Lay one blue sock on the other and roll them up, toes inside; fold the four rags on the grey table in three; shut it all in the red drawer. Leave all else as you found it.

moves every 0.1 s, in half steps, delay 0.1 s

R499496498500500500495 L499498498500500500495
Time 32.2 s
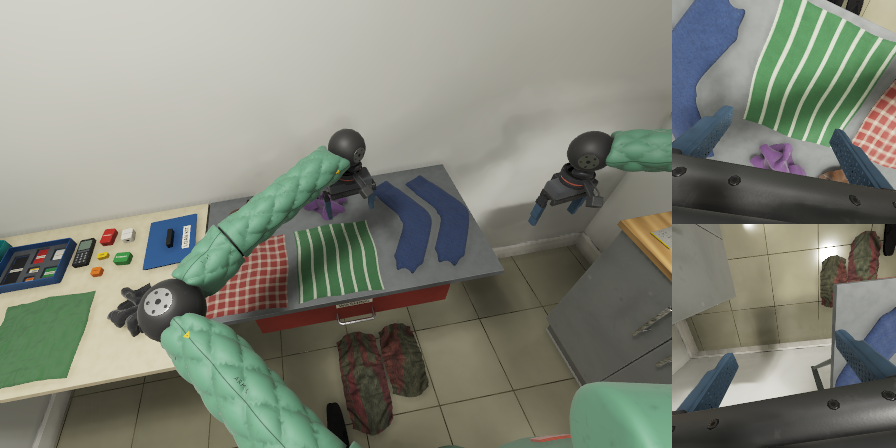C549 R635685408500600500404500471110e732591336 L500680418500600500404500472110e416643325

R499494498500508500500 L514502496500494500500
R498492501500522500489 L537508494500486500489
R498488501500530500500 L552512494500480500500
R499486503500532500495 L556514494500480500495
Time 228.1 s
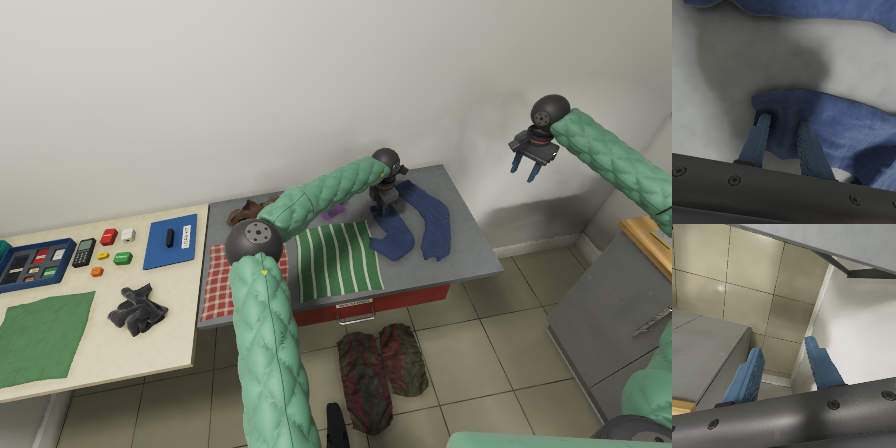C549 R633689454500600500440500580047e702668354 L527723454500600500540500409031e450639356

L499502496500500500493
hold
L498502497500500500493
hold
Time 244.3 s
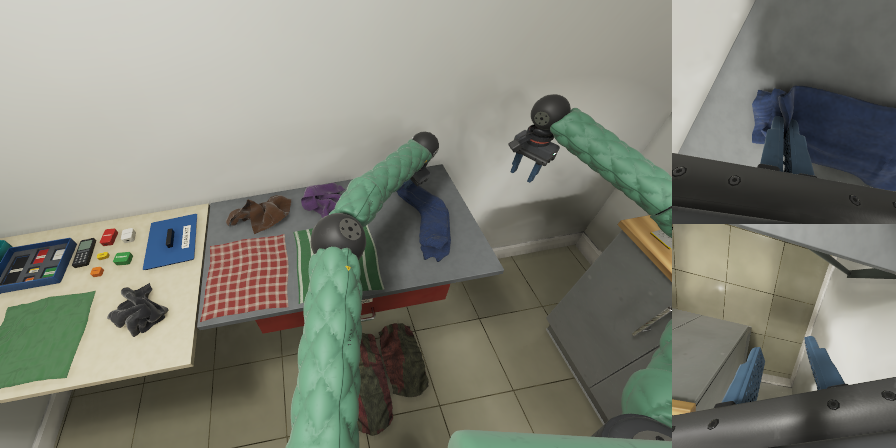C549 R633689454500600500440500580047e702667354 L549720483484596523555528421004e493644362

L505502489494502494526
L499498496495500496500
L497490499499500498518
L499484498499500498500
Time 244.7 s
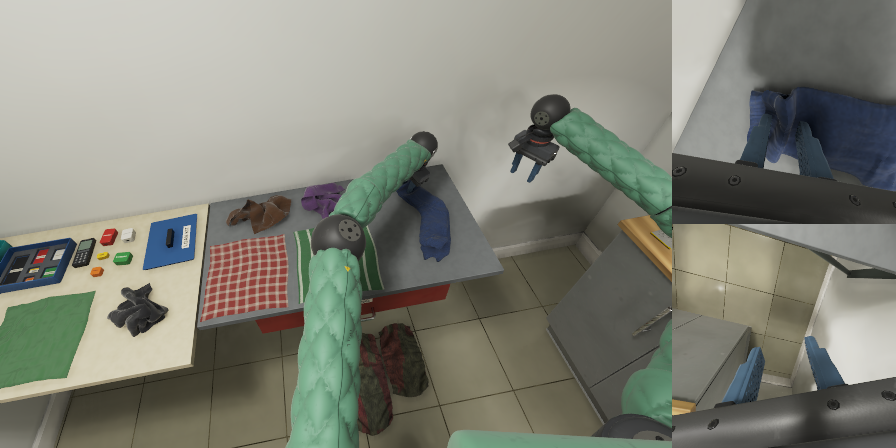C549 R633689454500600500440500580047e702667354 L550720482487597520555524420030e493645362

L501482494498500497507
L503480493498500497500
L503482493496500498503
L510488486491500494500
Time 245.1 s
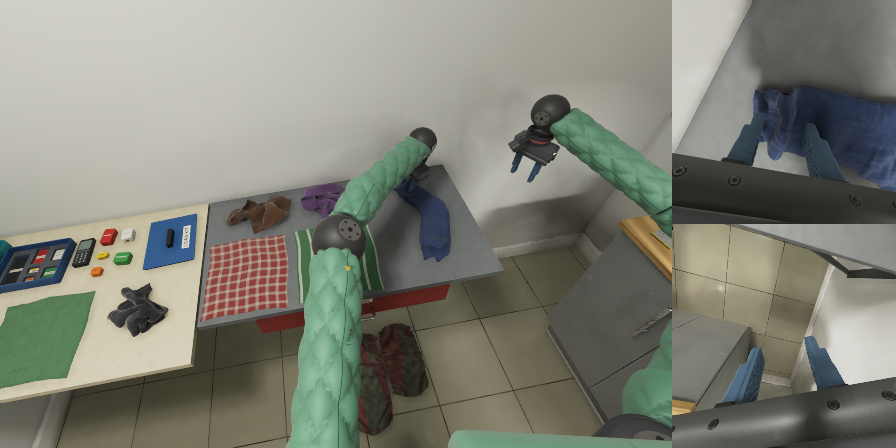C549 R633689454500600500440500580047e702667354 L550717482488598518555522420043e493645362

L516492477486500490504
L517494474483500489500
L517498474483500489500
L513504479489500491500
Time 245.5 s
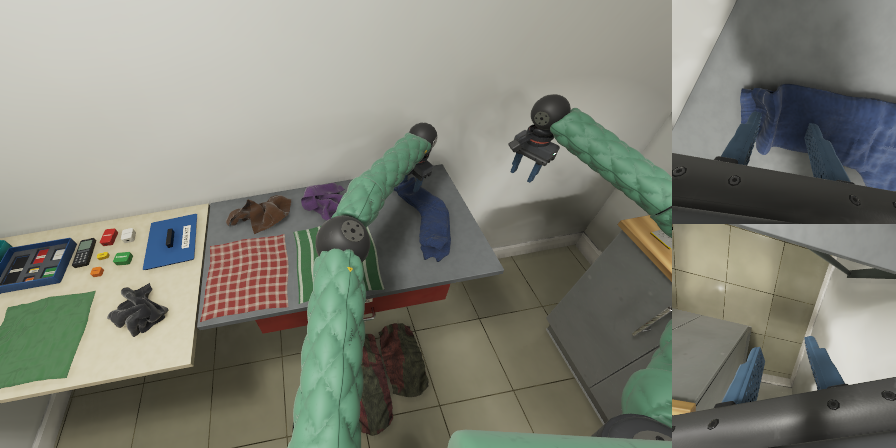C549 R633689454500600500440500580047e702667354 L554716479494599509556510418050e495647362

L506508484493500493500
L506512487495500496500
L506512487495500496500
L502506489496500498500
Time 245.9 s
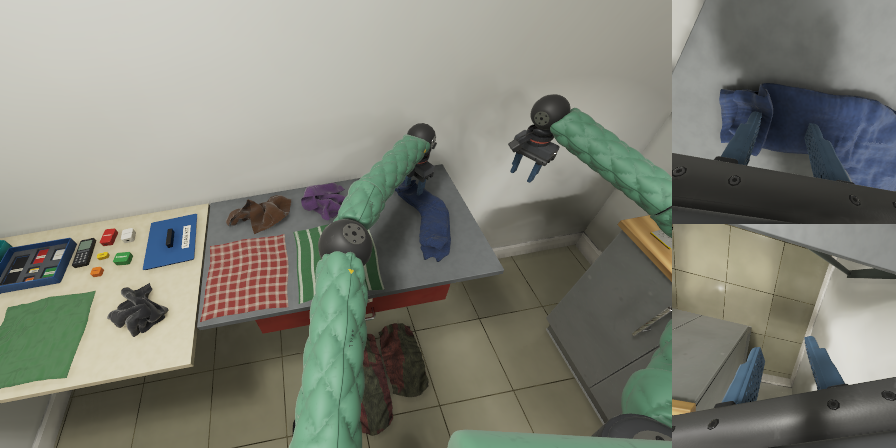C549 R633689454500600500440500580047e702667354 L556718476500600502557502418050e496650362

hold
hold
hold
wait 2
L498490497502500499500
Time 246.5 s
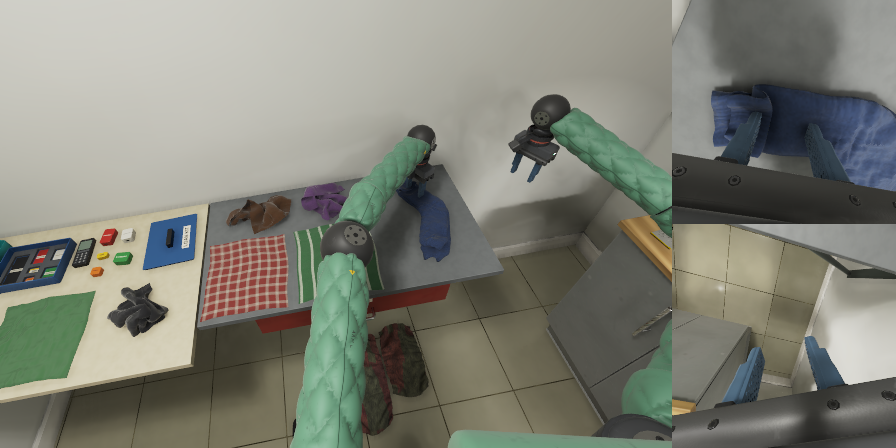C549 R633689454500600500440500580047e702667354 L557719475501600500557499418050e497651362

L497482499505500497500
L496476501506500494500
L493478500506500494511
L487486506506500491500
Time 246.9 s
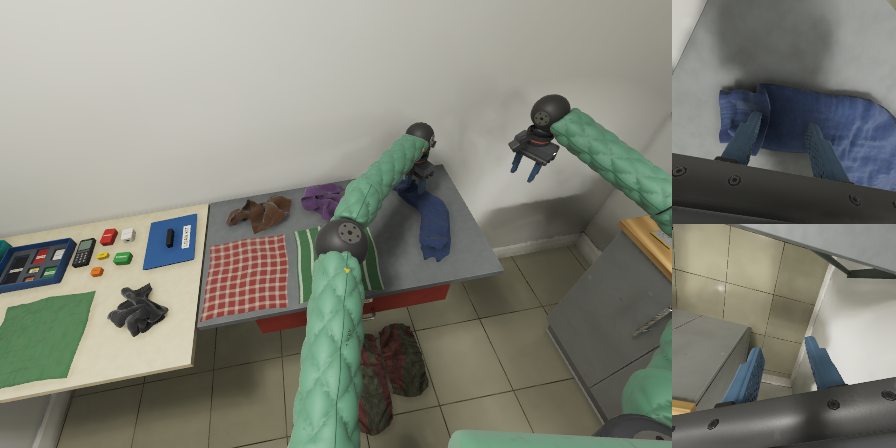C549 R633689454500600500440500580047e702667354 L556716476504600503557500418050e494649362

L482494512507500488519
L474496515510500486500
L477496513509500489500
L479502509506500491500
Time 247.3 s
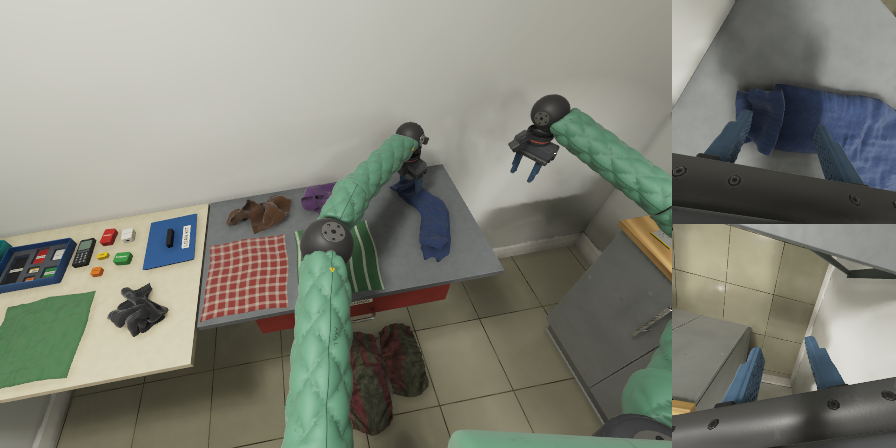C549 R633689454500600500440500580047e702667354 L552715480512599509557500418069e486648363

L492512503
L494514502
L498514497
L497510495
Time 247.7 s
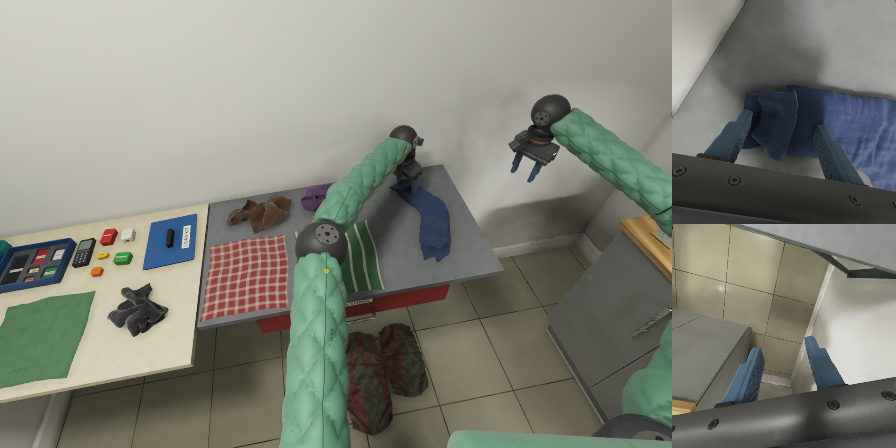C549 R633689454500600500440500580047e702667354 L551718481515598510556500417069e483650363

L497510495
L497504495
hold
hold
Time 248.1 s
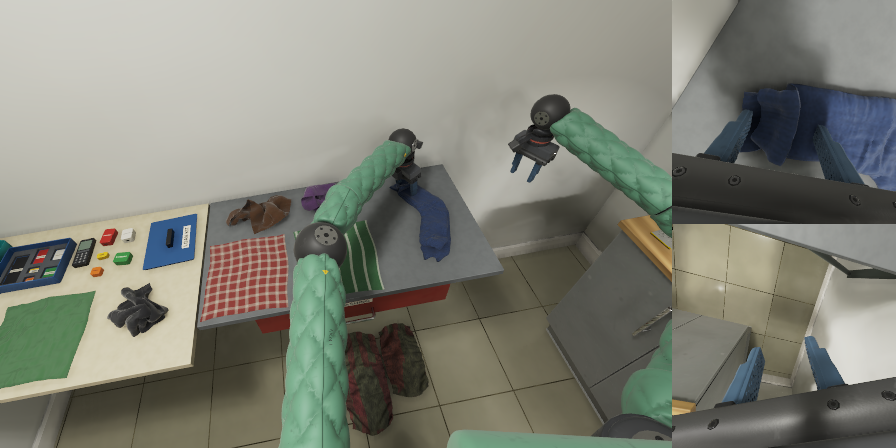C549 R633689454500600500440500580047e702667354 L550721481515598510557500418069e482652363

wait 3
L498500497
L499502496
L499502496
L501502497
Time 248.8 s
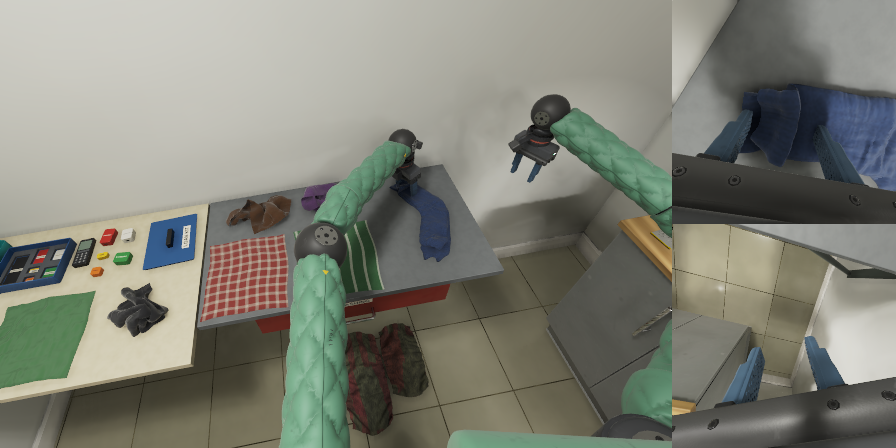C549 R633689454500600500440500580047e702667354 L550721481515598510557500418069e482652363

L499502498
L498502497
L498502497
L498502497501500502494
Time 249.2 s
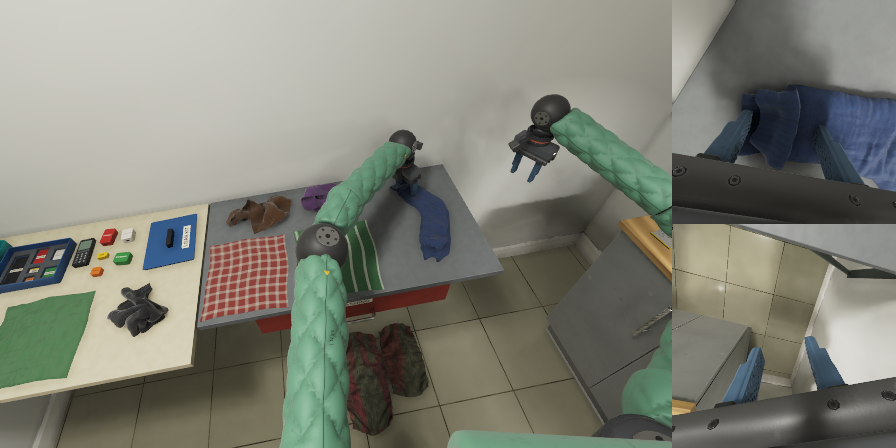C549 R633689454500600500440500580047e702667354 L550722481515598510556500417070e483653363

hold
hold
L498504497500500500497
hold
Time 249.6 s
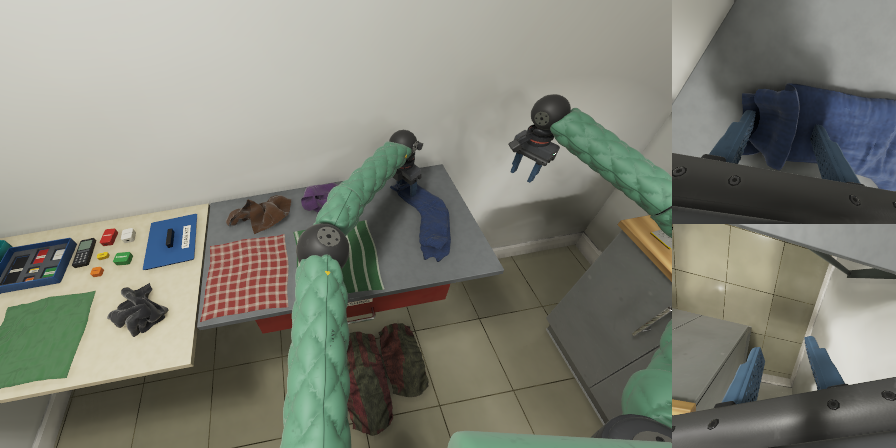C549 R633689454500600500440500580047e702667354 L551722481514599510556500417064e483653363

L498502497
L498502497503500501493
hold
L498502497501500502490
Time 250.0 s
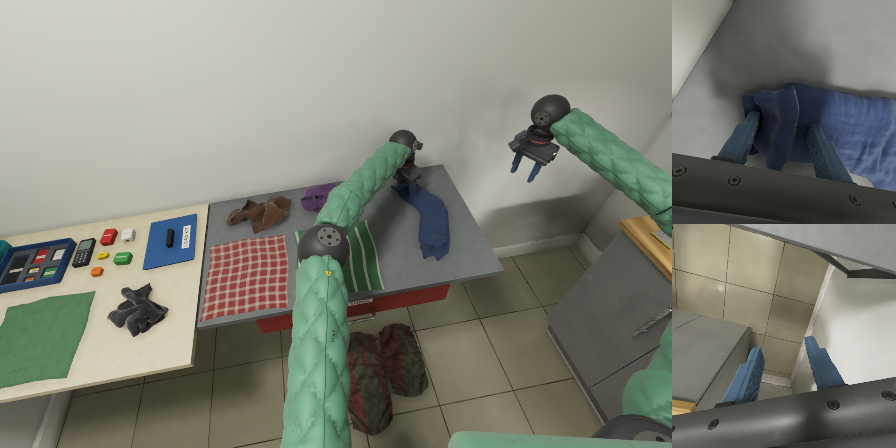C549 R633689454500600500440500580047e702667354 L551722481515598510556500417054e484653363

L498504497501500502490
hold
L498502497
L498502497502500499494
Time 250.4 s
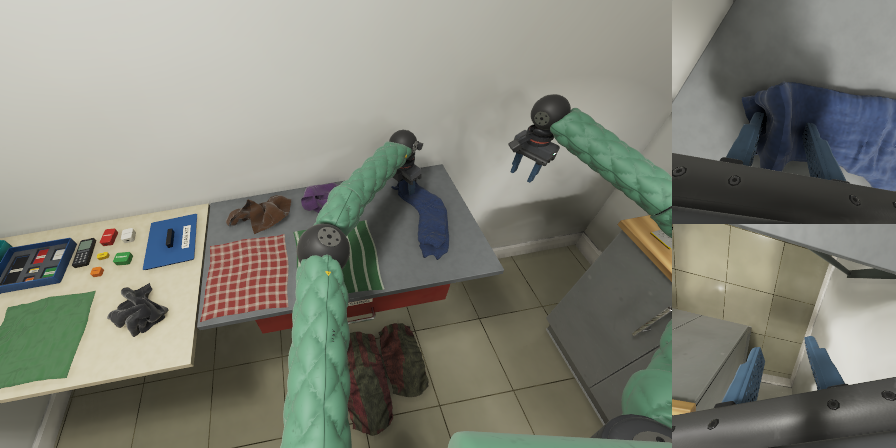C549 R633689454500600500440500580047e702667354 L551722481514599510557500418045e484653363

hold
L498504497501500502490
L498504497501500502490
L498502497501500502493
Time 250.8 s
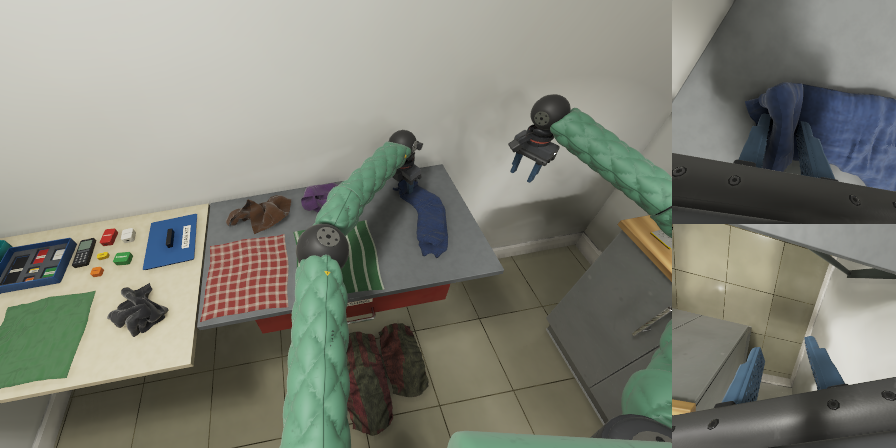C549 R633689454500600500440500580047e702667354 L551722481515598510557500418029e484653363

hold
L498502497503500501490
L498502497502500499490
L496504498500500500495
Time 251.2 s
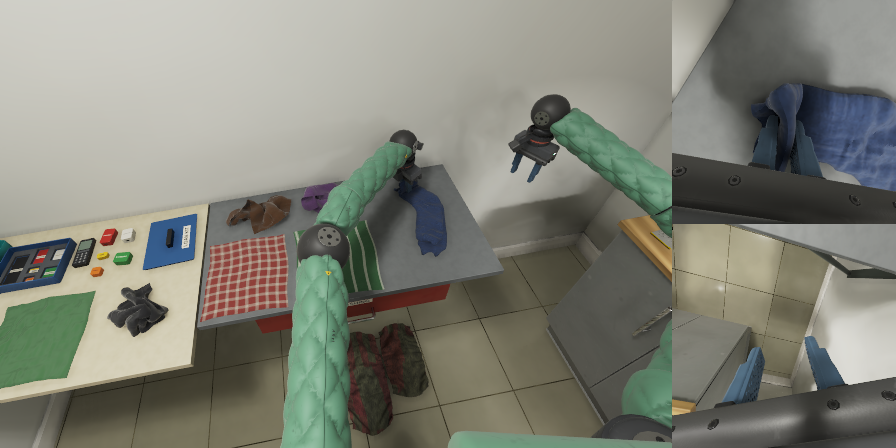C549 R633689454500600500440500580047e702667354 L551722481514598510557500418014e483653363

hold
L498502497501500502495
hold
L498504497500500500495
